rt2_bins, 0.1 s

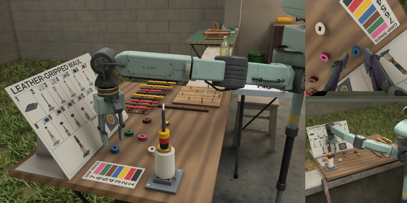R 868 204 56, 0 0 -100, 89 45 0, 42. Base. Camera 735 983 492, 0 -92 -38, -100 1 -4

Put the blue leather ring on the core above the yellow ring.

0 128 128 121 128 128 127 165 128 128 128
